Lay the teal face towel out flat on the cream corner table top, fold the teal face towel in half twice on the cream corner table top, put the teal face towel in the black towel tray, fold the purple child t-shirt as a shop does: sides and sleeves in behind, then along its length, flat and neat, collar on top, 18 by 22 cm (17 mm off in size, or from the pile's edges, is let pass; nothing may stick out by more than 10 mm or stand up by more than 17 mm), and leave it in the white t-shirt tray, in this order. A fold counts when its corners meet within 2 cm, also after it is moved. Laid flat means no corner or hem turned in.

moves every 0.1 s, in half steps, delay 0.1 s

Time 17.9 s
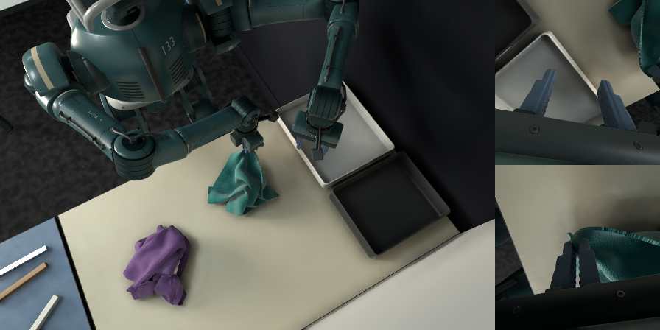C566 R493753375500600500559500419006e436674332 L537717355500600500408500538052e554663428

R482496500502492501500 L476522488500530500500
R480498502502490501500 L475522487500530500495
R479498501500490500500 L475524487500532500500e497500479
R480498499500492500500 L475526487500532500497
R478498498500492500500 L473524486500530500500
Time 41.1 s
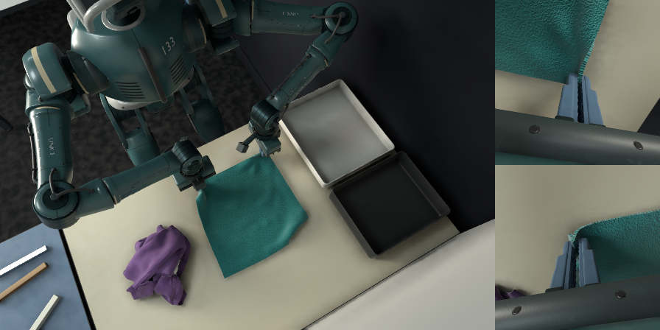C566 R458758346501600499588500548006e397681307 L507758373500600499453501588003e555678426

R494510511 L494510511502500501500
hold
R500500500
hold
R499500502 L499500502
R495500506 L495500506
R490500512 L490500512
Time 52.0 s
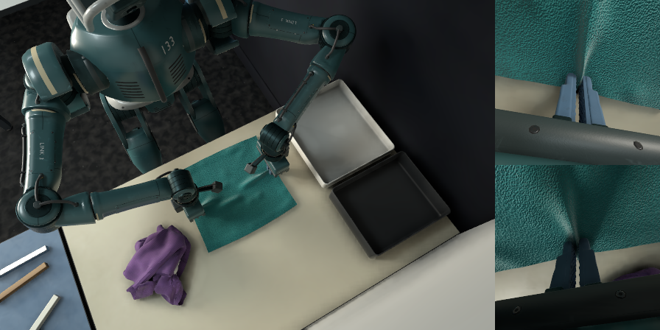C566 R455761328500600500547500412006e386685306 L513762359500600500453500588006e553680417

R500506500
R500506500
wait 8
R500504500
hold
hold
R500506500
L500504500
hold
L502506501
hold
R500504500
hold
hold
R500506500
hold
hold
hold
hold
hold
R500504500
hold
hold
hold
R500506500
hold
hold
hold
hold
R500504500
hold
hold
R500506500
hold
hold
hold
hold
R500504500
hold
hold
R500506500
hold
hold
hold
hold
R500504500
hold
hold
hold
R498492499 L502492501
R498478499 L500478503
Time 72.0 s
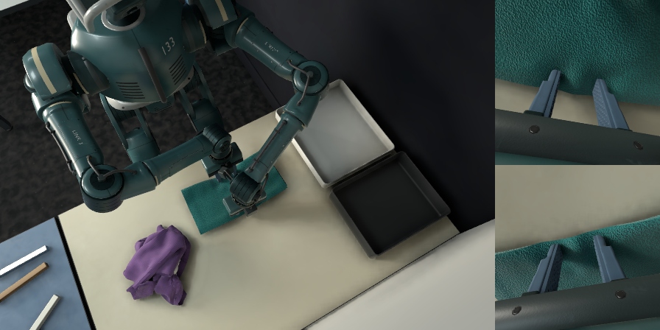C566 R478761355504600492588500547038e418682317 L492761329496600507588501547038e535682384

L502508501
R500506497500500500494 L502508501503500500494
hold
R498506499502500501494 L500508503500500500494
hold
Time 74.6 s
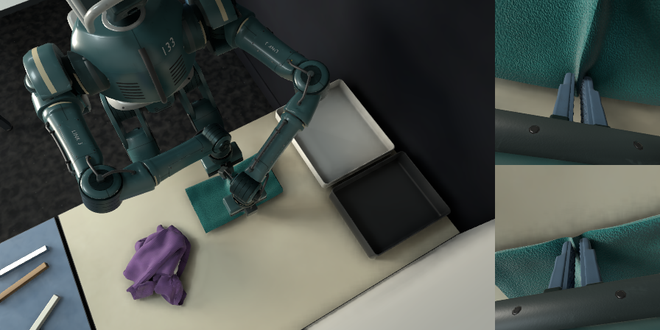C566 R478759355504600493588500547008e418681316 L492759329496600508588500547009e535681384

R500442500 L500442500
R500442500 L500442500e503468505
R500442500 L501442498e500464503
R502442501 L502442501
R503442503 L503442503
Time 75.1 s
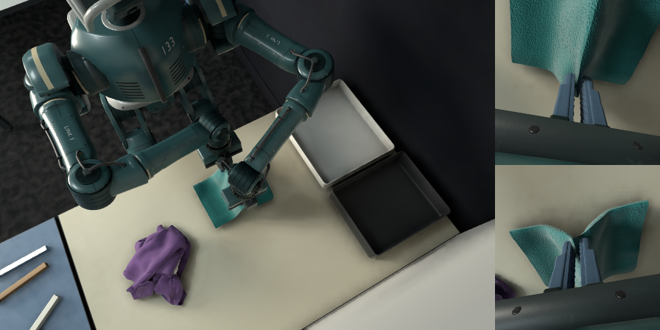C566 R478743355504600492588500547008e416672316 L492744329496600508588500547009e536673385

R506442505 L506442502
R511444506 L511444506
R518448510 L518448510
R528458516 L528458516e514476524
R539470522 L540470520
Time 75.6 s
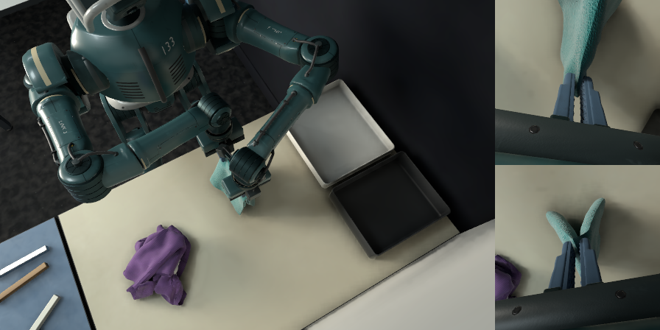C566 R480727357504600492588500547008e417664318 L495728330496600508588500547009e538666389

R546484525 L546484525
R548494527 L549496525
R541500523 L540500520
R528502516 L527502514
R515500507 L515500507
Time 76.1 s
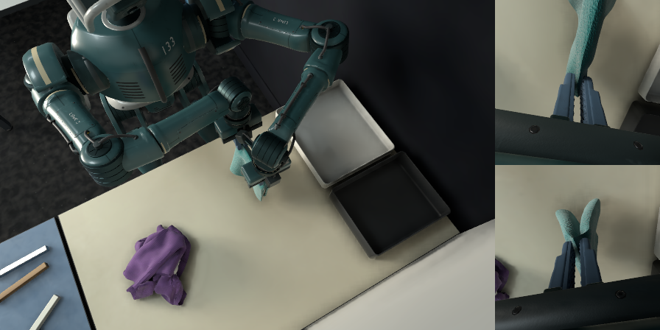C566 R492723363503600492588501547008e428663326 L507724337495600508588501547009e545665399

hold
hold
R499500502
hold
hold
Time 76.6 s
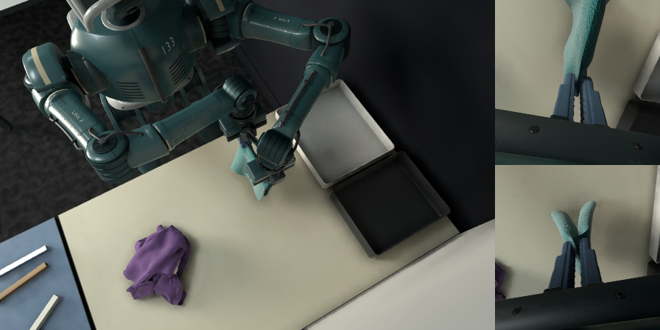C566 R494723364504600492588501547008e429663327 L508724338496600508588500547009e545665400

hold
hold
hold
hold
hold
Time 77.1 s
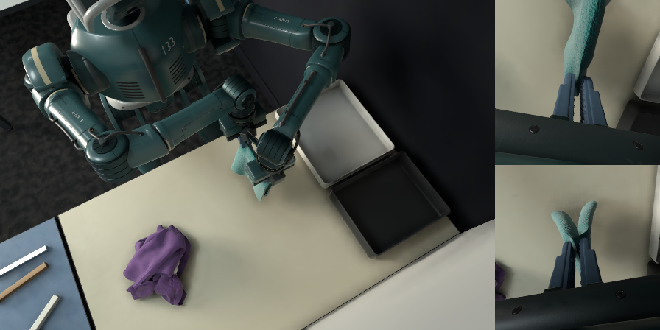C566 R494723364504600492588501547008e429663327 L508724338496600508588500547009e545665400

hold
hold
hold
hold
hold
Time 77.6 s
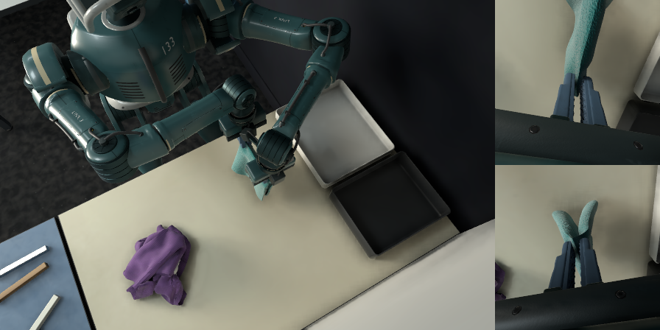C566 R494723364504600492588501547008e429663327 L508724337496600508588500547009e545665400

hold
hold
hold
hold
hold
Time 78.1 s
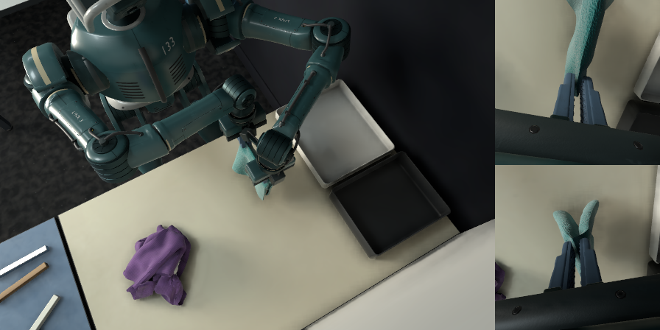C566 R494723364504600492588501547008e429663327 L508724337496600508588500547009e545665400

hold
hold
hold
hold
R493506496501500498500 L493506496
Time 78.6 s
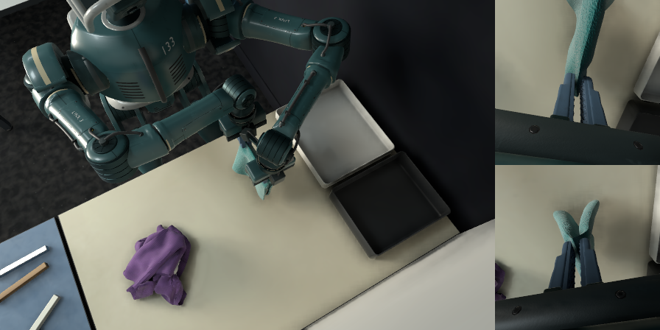C566 R494723364504600492588501547008e429663327 L508724338496600508588500547009e545665400

R484514492503500497500 L484514492500500497500
R473520486504500495500 L474520484502500494500e481498469
R468524482502500494500 L467524480502500494500e477498462
R464526481502500494500 L463524479502500494500e473502460
R461524481504498495500 L463524479502500494500
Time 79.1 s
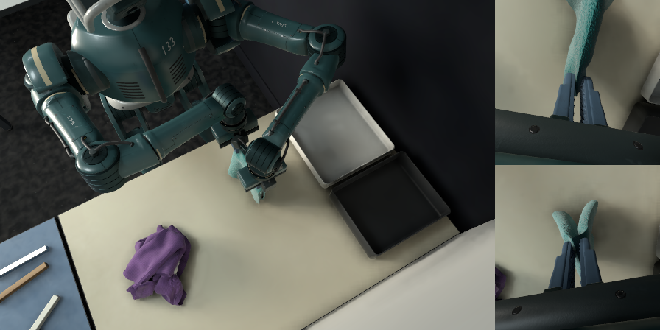C566 R489727361507600494588497547008e423665322 L503728335499600509588497547009e542665394

R461522478503500497500 L461522478501500496500
R461522478503500497500 L461522478501500496500
R461524481504500495500 L463524479501500496500
R463526479504500495500 L465526479502500494500
R464528481503500497500 L467528480502500494500
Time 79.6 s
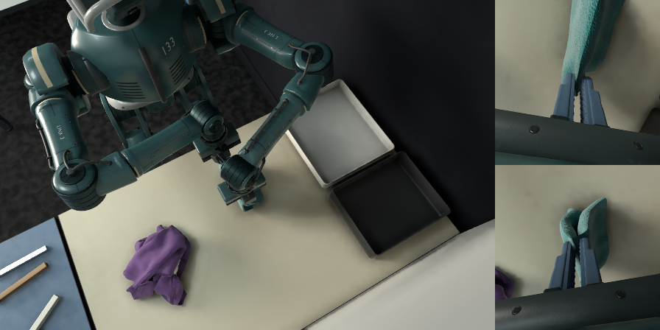C566 R478734356512599497588491547008e411669313 L492734329503599511588492547009e534668383

R467532483501498496500 L466532482502500494500
R469532484502498494500 L468532482e466508469
R467534483504500495500 L468534482503500497500e463510469
R467536483503500497500 L468534482502500494500e462516471
R468534482503500497500e462512489 L468532482
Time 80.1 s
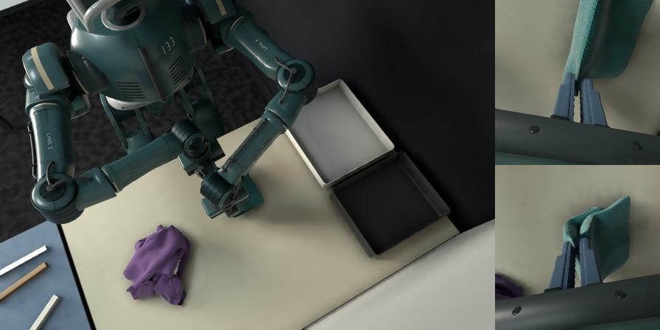C566 R469742350516599499587486547008e399674308 L483743324508599514588487546009e524671374

R467532483503500497500e461512491 L468532482500500497500
R466532482 L467532480501500498500
R464532481501500498500 L467532480503500497500
R464528481 L465528479
R463528482501500498500 L463528479
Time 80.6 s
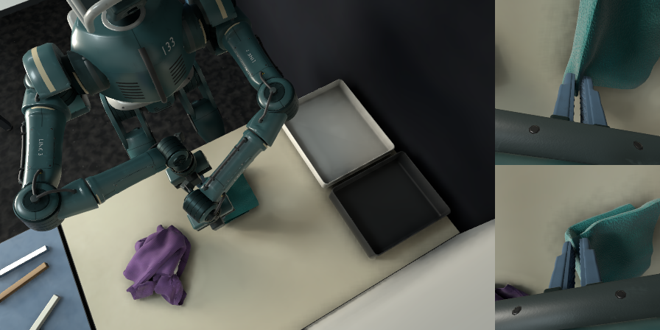C566 R459751345519598500587483547008e388679306 L474752319511598516587483546009e513677367

R464528481 L465526479
R469522484 L470520483
R478514489 L479514488
R488506495 L489508494
L497504497
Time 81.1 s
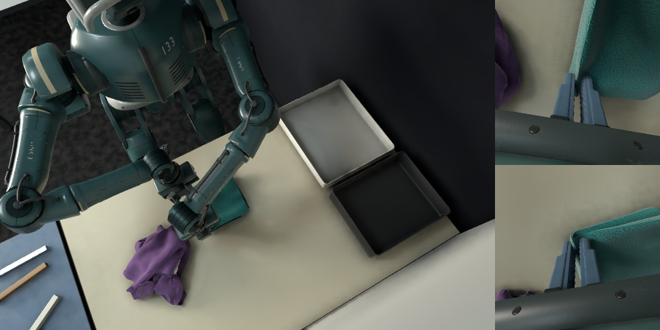C566 R451757341520598501586482547008e377682305 L465758314511598516587483546009e503683363

hold
hold
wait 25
R498500499500500500510 L500500497500500500510
R497500497500500500522 L498500496500502500521
R494498498 L495498496
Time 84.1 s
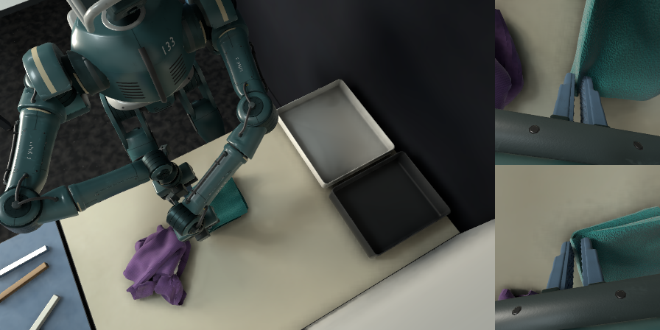C566 R450758341520598501587482547011e377682305 L465758314511598516587483546009e502683363

R494494495500500500520 L494496498500500500521
R494488495 L493490496
R493484496500500500506 L493484496500500500509
R494476498499500502500 L496474499498500499500
R494466501497500503500 L497468500497500497500
